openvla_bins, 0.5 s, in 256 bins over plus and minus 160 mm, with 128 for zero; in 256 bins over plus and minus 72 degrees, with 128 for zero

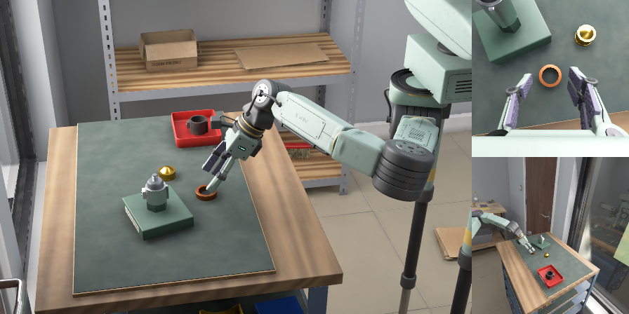R -52 45 1669, -54 72 44, -2 -53 85, 65. Camera 985, 0 -85 -53

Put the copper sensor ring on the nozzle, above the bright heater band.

120 138 135 128 128 128 139
